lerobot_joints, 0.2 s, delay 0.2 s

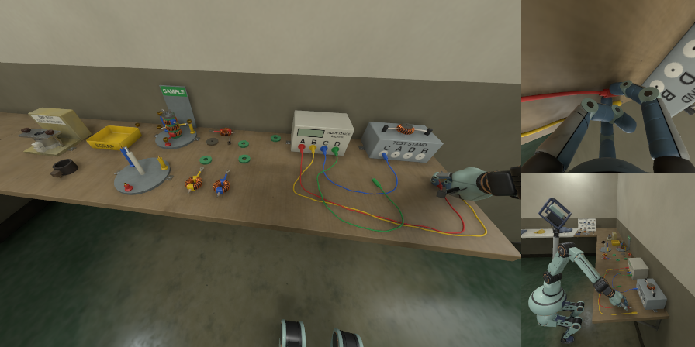R joints 38 20 91 56 32 -71, 588 -330 830, 65 -8 -76, 75 -8 65, 18, tips 0 28 101, 13 4 143, -10 3 143. Torso joints 34. Base. Camera 100 223 1279, 70 11 -70, 15 -99 0
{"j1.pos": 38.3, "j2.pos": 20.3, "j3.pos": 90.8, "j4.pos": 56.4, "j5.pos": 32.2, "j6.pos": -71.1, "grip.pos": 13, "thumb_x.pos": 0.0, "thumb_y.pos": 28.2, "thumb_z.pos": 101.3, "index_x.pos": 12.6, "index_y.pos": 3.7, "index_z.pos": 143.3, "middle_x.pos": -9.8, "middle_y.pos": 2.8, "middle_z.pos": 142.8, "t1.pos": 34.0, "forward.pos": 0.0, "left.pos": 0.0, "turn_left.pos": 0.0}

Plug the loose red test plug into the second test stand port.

{"j1.pos": 38.1, "j2.pos": 19.2, "j3.pos": 90.1, "j4.pos": 53.6, "j5.pos": 33.3, "j6.pos": -68.1, "grip.pos": 2, "thumb_x.pos": 0.0, "thumb_y.pos": 27.7, "thumb_z.pos": 99.9, "index_x.pos": 1.4, "index_y.pos": 1.4, "index_z.pos": 137.6, "middle_x.pos": 3.3, "middle_y.pos": -0.4, "middle_z.pos": 135.0, "t1.pos": 34.0, "forward.pos": 0.2, "left.pos": 0.0, "turn_left.pos": 0.0}
